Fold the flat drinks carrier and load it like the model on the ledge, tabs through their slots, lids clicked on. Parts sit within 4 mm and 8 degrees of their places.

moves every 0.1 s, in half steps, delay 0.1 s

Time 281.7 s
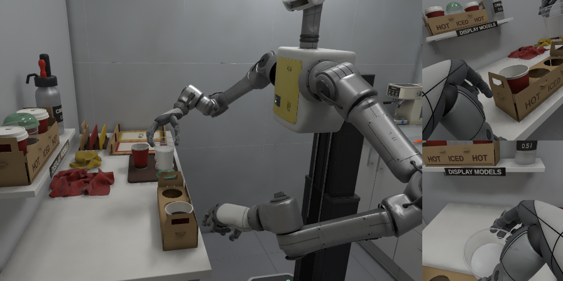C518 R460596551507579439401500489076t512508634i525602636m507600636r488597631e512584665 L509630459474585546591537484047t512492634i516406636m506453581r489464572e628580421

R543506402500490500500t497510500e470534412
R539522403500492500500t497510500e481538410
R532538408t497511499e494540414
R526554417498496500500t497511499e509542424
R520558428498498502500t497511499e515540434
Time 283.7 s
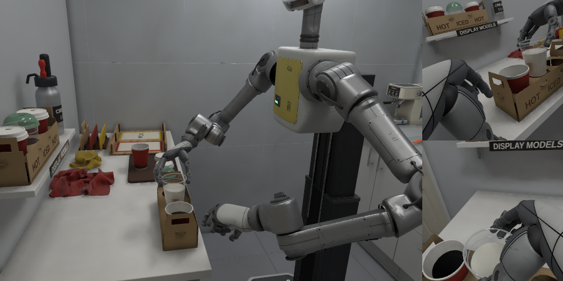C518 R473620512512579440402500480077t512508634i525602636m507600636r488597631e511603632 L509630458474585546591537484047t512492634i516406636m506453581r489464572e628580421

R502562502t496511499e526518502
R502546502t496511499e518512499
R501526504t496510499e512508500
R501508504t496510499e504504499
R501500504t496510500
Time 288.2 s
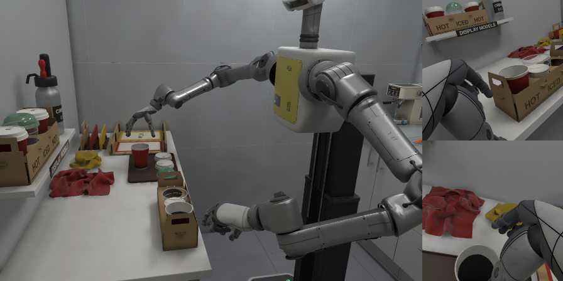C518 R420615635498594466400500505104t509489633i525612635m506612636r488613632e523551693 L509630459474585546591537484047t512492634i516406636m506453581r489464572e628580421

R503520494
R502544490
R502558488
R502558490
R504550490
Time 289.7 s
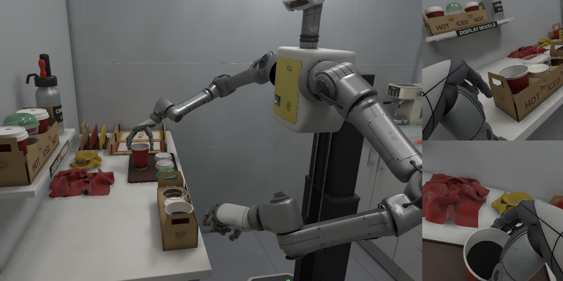C518 R420631632498594466400500505088t510500634i525603636m506604636r488605632e523563689 L509630459474585546591537484047t512492634i516406636m506453581r489464572e628580421

Rt501508500i500490500m500490500r500489500
Rt500501500i500498500m500500499r500496500
Rt500506500i500498500m500501499r500499500
Rt500512501i499497501m500500499
Rt500513500i499495500m500497500
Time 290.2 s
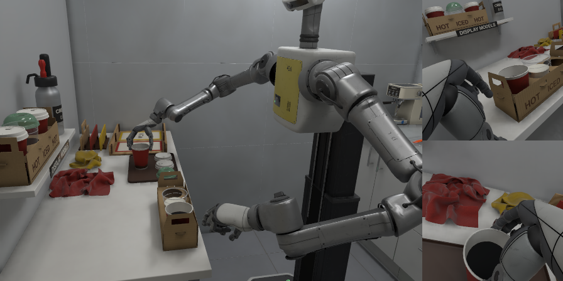C518 R420632632498594466400500505078t511504634i525598635m506600635r488595632e523563689 L509630459474585546591537484047t512492634i516406636m506453581r489464572e628580421

R502488500t500512500i499493500m500496500
R502468500t500511499i500492500m500495500r500499500
R502440500502500500500t500510500
R502414500504500501500t500510500
R502398500506498499500t500510500e487436514
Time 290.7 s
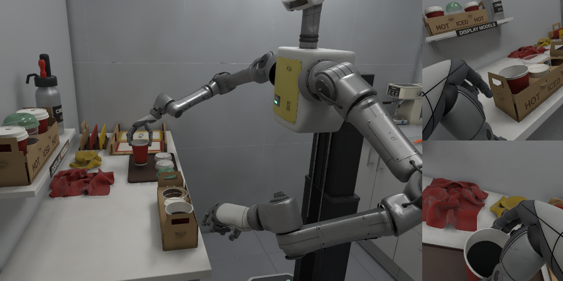C518 R420624632498594467400500505075t511507634i525598635m506598635r488594632e523559690 L509630459474585546591537484047t512492634i516406636m506453581r489464572e628580421

R502394498508498499500t500510500e489428514
R508400489506498499500t499510500e486438508
R515408472504496499500t500512499i499492500m500495500r500498500e489450504
R527428448504494501500t500512499e486468498
R542458422502492500500t500511499
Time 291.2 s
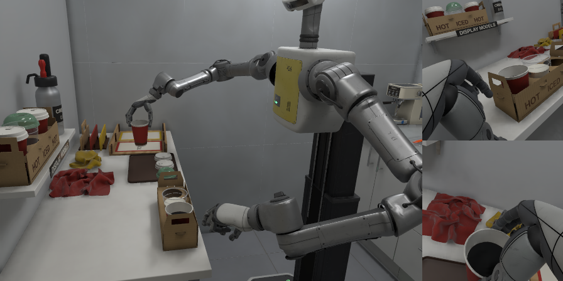C518 R422599628499596472400500503073t512508634i525597635m506598635r488593632e521544694 L509630459474585546591537484047t512492634i516406636m506453581r489464572e628581421

R550482407500492500500t499511500
R551492401500492500500t499511500
R552496399500492500500t499511500
R551498401500492500500t499512500
R553498401498492498500t499511500
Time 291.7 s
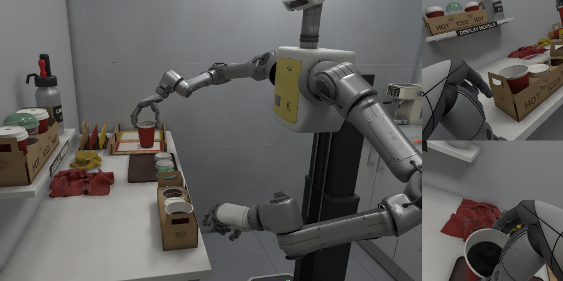C518 R434596604500596473400499497073t512508634i525596635m506597635r488592632e516548690 L509630459474585546591537484047t512492634i516406636m506453581r489464572e628580421

R553498403498492498500t499511500e461536457
R553496401500494500500t499511500e457536452
R551496403500494500500t499511500e456540446
R551498403500492500500t499511500e455540440
R551498401498492500500t498511500i500493501e454538433
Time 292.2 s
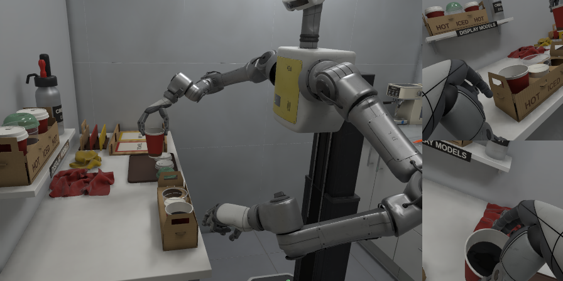C518 R446596581502596473400500491072t512508634i525596635m506597635r488592632e507558678 L509630459474585546591537484047t512492634i516406636m506453581r489464572e628580421

R553496401498492500500t498511500
R553498403500492498500t498511499
R553498403500492498500t498511499
R551498403500492500500t498511499
R548510411498494500500t498511499e472532416
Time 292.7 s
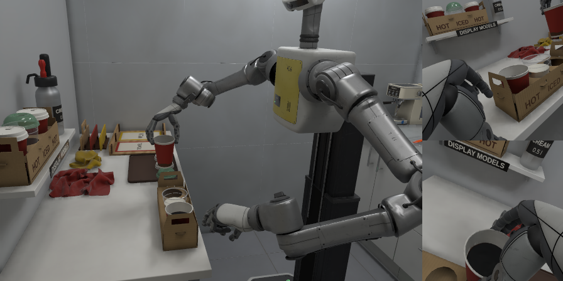C518 R459596555505596473401500484072t512508634i525596636m506597635r488592632e495568659 L509630459474585546591537484047t512492634i516406636m506453581r489464572e628580421

R544532422500494500500t498511500e484536426
R531546448t498511500e500538449
R516552476t498511500e512534480
R506538499t498512499i500494500e514520500
R501518506498500500500t498512499e507508505
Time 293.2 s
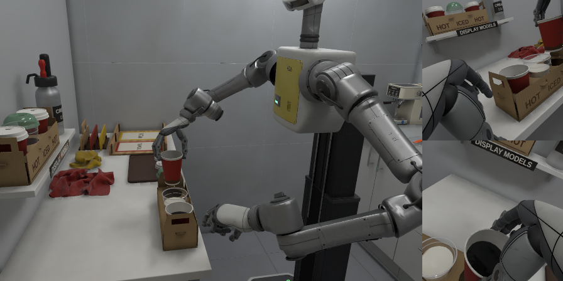C518 R468606537505596474402500481072t512508634i525596636m507597635r488592632e492577643 L509630458474585546591537484047t512492634i516406636m506453581r489464572e628580421

Rt498512499
Rt498511500
Rt498511500
Rt497511500
Rt497511499
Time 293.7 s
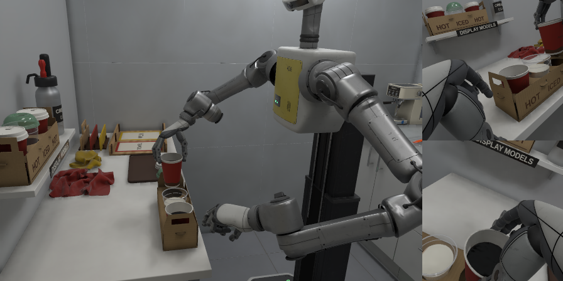C518 R468608537506596473402500480072t512508634i525596636m507597635r488592632e493579643 L509630458474585546591537484047t512492634i516406636m506453581r489464572e628580421

R501496506t497511499
Rt497511499
Rt497511500
Rt497511500
Rt497511500
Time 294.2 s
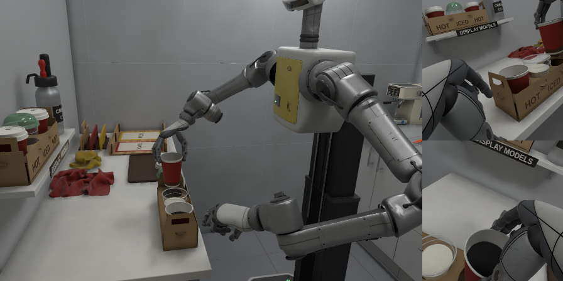C518 R468608538506596473402500481072t512508634i525596636m507597635r488592632e493579644 L509630459474585546591537484047t512492634i516406636m506453581r489464572e628580421

R501502504t497512499
R503522505t497512499
R503546505t497511499
R503564505498500500500t497511499
R501568504t497511499e527530507
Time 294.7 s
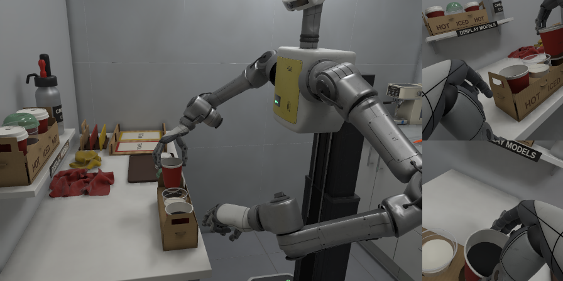C518 R468614538506596473402500481072t512508634i525596636m507597635r488592632e496581644 L509630459474585546591537484047t512492634i516406636m506453581r489464572e628580421

R501568504t497511500e524528504
R502562502t497511500m501497500e522526502
R504550503t497511500e518522499
R504534503t497511499e512514498
R502516502t497511499
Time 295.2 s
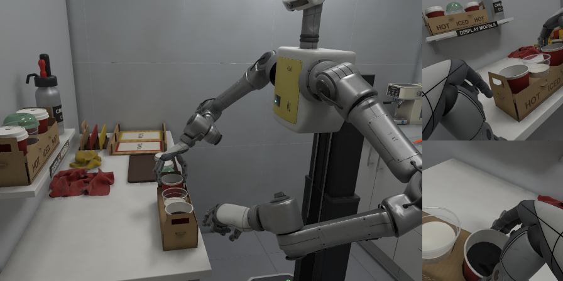C518 R468630538506596473402501480073t512508634i526596636m507597635r488592632e502589645 L509630458474585546591537484047t512492634i516406636m506453581r489464572e628580421

Rt497511499
Rt497511500
Rt497511500
Rt498509500i499495500
Rt499503500i500499500m500499500
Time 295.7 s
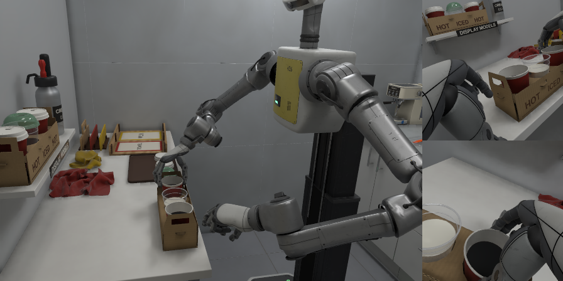C518 R468632538506596472402500481073t512508634i526596636m508597635r488592632e503589645 L509630459474585546591537484047t512492634i516406636m506453581r489464572e628580421

Rt500500499i500501500m500501500
R502498502r500501500
Rt500501500i500501500m500501500r500502500
R502496502t500500501i500501500m500501500
R502492502t500498501i500503500m500504500r500504500
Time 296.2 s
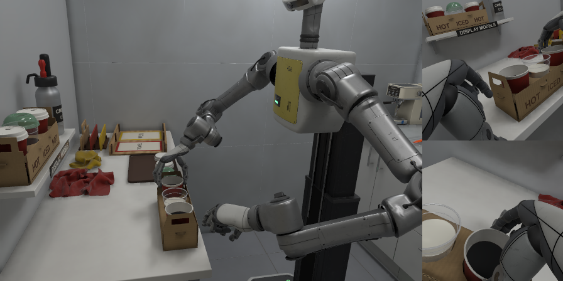C518 R468632538506596472402500481077t511505633i526598635m508598635r488593632e503589645 L509630459474585546591537484047t512492634i516406636m506453581r489464572e628580421

R501470506t499493500i500507500m500507500r500509500
R500444512t498489499i499509500m499509500r500513500
R496420526502502500500t498486498i499507500m499510500r500513500e475458516
R493410539502506500500i499508499r500511500e473448526
R488428569504514499500t499496500m500504500e487452542
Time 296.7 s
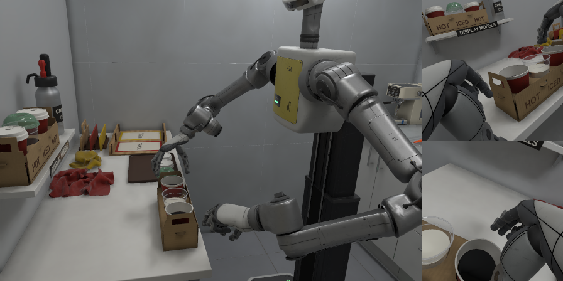C518 R467619541505596473402500482102t509491633i525608636m507610635r488609632e500585647 L509630458474585546591537484047t512492634i516406636m506453581r489464572e628580421

R484458595509520497500e504462558
R479480610511524498500e518468564
R479492614512528498500e524470565
R480498616512528498500e528470564
R479498614512528498500e528466562
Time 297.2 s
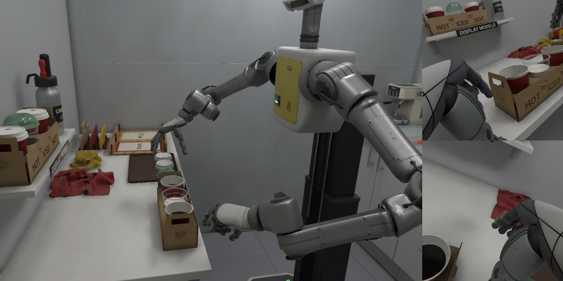C518 R462611567502598479400502502104t509490633i525613635m507612635r488613632e502575662 L510630459474585546591537484047t512492634i516406636m506453581r489464572e628580421

R479500614512528498500e530466560
R479500612512528498500e531464558
R479506612511526498500e534466552
R479512612510526500500e536468549
R479524610510524500500
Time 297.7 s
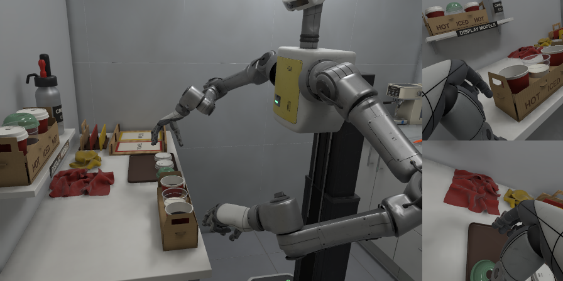C518 R456612596500599489404503526104t509490633i525613635m507612635r488613632e511566678 L509630459474585546591537484047t512492634i516406636m506453581r489464572e628581421

R480536606510522500500
R481550600510520500500
R482560594508518499500
R483566590508518499500e527500519
R486566585506516499500
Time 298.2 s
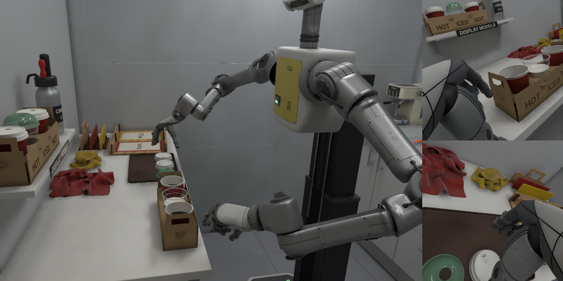C518 R451624623500600496410501544104t509490633i525613635m507612635r488613632e521562688 L509630459474585546591537484047t512492634i516406636m506453581r489464572e628581421

R489554567506512501500
R492538547504508501500
R498520526
hold
hold
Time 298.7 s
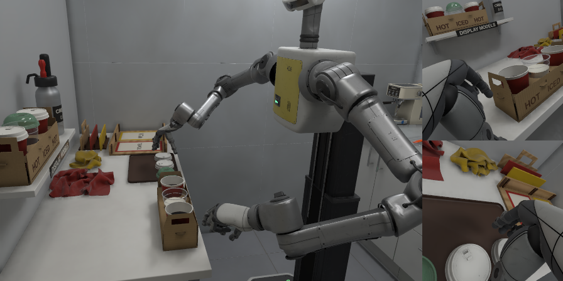C518 R448636637500600500414500551104t509490633i525613635m507612635r488613632e526563690 L509630459474585546591537484047t512492634i516406636m506453581r489464572e628580421

hold
hold
hold
hold
R500498498
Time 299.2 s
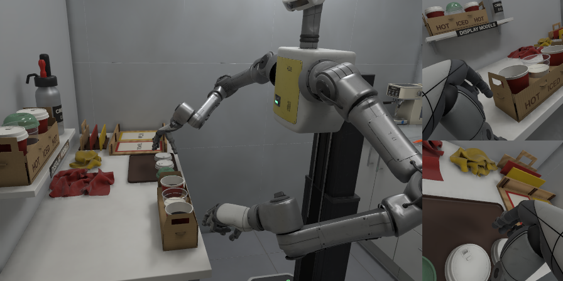C518 R448635636500600500414500551104t509490633i525613635m507612635r488613632e526563690 L509630459474585546591537484047t512492634i516406636m506453581r489464572e628581421

hold
R502498498500502500500
hold
hold
R502522502t501504501i500495501m500497500r500497499
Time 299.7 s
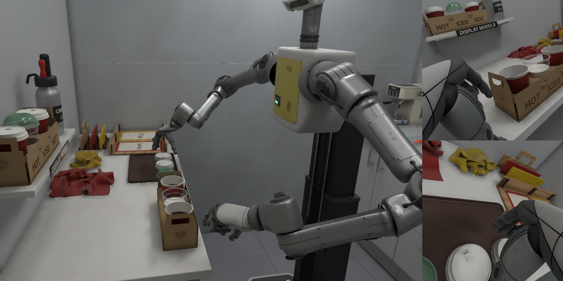C518 R448635636500600500415500552104t509490633i525613635m507612635r488613632e525564690 L509630459474585546591537484047t512492634i516406636m506453581r489464572e628581421

R502546502t500505501i500496501m500499500r500496499
R502560500t500509502i500494502m500498500e501532484
R500560500t500501500i500499500m500498500r500499500e501530484
R500550502t500502500i500498500m500499500
R502538502t500505501i500497500m500499500
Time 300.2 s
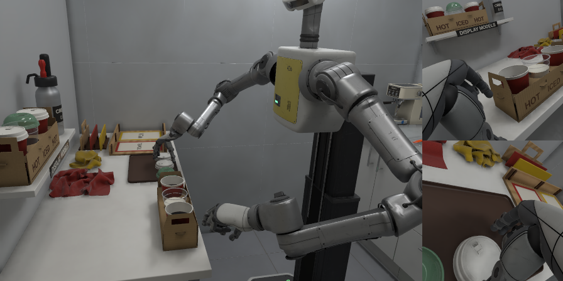C518 R448648636501600500414500552096t510496634i525607636m507609635r488609631e526569687 L509630459474585546591537484047t512492634i516406636m506453581r489464572e628580421

R502520500t500499500i500502500
R502506500t500497499m500499500
Ri500502499
hold
Rt500501500i500501500m500499500r500498500
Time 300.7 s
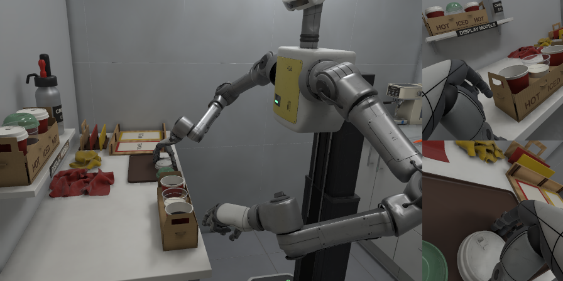C518 R448652636500600500414500552097t510495634i525608636m507609635r488609631e527573686 L509630459474585546591537484047t512492634i516406636m506453581r489464572e628580421

Rt501504500i500498500m500495500r500494500
Rt501508500i500493500m500492500r500491500
Rt502510500i500490500m500490500r500490500
Rt502510500i500491499m500489500r500489500
Rt500501500i500490500m499500500r500494500
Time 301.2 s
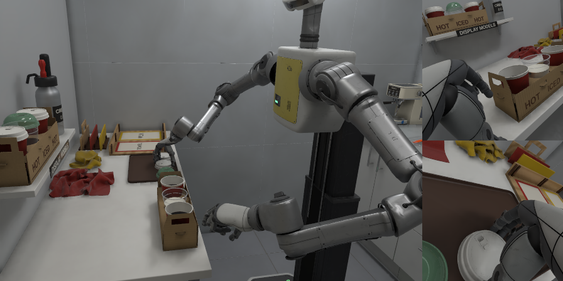C518 R448652636500600500415500552082t511502634i525600636m507600635r488598631e527573686 L509630459474585546591537484047t512492634i516406636m506453581r489464572e628580421

Rt500506501i500501500m499500500r500499500
Rt501514501i500499501m500499500r500502500
Rt501521500i499495501m500496500
Rt501518500i499491501m500494500
Rt500516499i499489500m500492499
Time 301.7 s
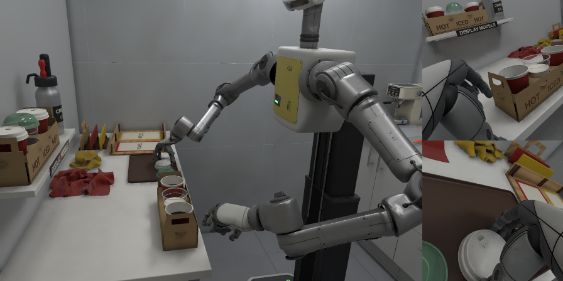C518 R448652636500600500415500552078t511507634i525601636m506601636r488596631e527573686 L509630459474585546591537484047t512492634i516406636m506453581r489464572e628580421

Rt500515499m500491499r500499500
Rt500515499i499489500
Rt500516499
Rt500516499m500494500
Rt500516499
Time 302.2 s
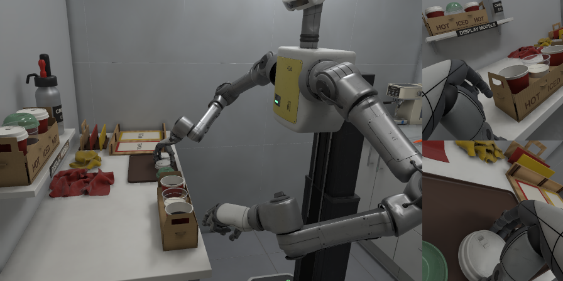C518 R448652636500600500415500552074t512508634i525598635m506598635r488595631e527573686 L509630459474585546591537484047t512492634i516406636m506453581r489464572e628580421

Rt500517499i500489501m500492500r500497500
Rt500517499m500491500
Rt500517499i500489500
Rt499517499
R502496500t499517499i499490500
